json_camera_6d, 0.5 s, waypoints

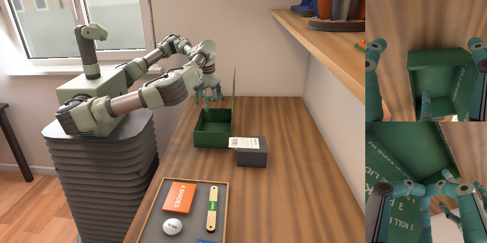R 134 -97 1153, 18 77 61, -27 -56 78, 0, tips 0 -10 132, 6 3 132, -7 1 133. L 132 -95 1300, 24 88 41, 93 -33 18, 140, tips 0 80 147, 67 -38 148, -67 -38 148. Base. Camera 622, -7 -89 -46
{"right": {"position": [0.134, -0.097, 1.153], "rotation": [-0.946, 0.305, -0.109, -0.271, -0.562, 0.782], "gripper": 0.000, "thumb": [0.000, -0.010, 0.132], "index": [0.006, 0.003, 0.132], "middle": [-0.007, 0.001, 0.133]}, "left": {"position": [0.132, -0.095, 1.300], "rotation": [-0.289, -0.338, 0.896, 0.928, -0.329, 0.175], "gripper": 0.140, "thumb": [0.000, 0.080, 0.147], "index": [0.067, -0.038, 0.148], "middle": [-0.067, -0.038, 0.148]}, "base": [0.000, 0.000, 0.000]}

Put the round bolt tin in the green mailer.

{"right": {"position": [0.134, -0.097, 1.153], "rotation": [-0.946, 0.305, -0.109, -0.271, -0.561, 0.782], "gripper": 0.043, "thumb": [0.000, -0.042, 0.149], "index": [0.037, 0.020, 0.150], "middle": [-0.037, 0.019, 0.151]}, "left": {"position": [0.132, -0.095, 1.300], "rotation": [-0.289, -0.338, 0.896, 0.928, -0.329, 0.175], "gripper": 0.142, "thumb": [0.000, 0.082, 0.147], "index": [0.071, -0.041, 0.147], "middle": [-0.071, -0.041, 0.147]}, "base": [0.000, 0.000, -0.001]}
